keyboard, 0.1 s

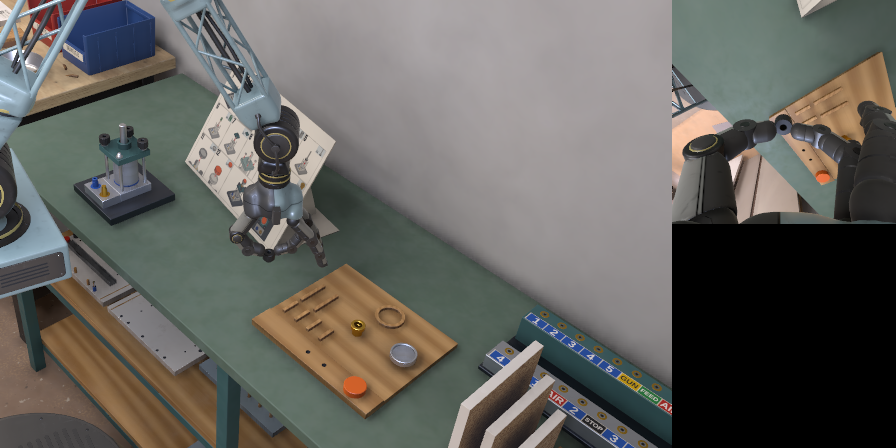R -29 1044 1235, 0 100 -1, 99 0 17, 17, tips 0 -22 158, 30 103 172, 0 18 161, -30 103 172. Camera 1187, 6 61 79, 100 -10 0

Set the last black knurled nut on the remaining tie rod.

> a18 r2 w14 q3 x15 thumb 0 1 0 index 0 -2 1
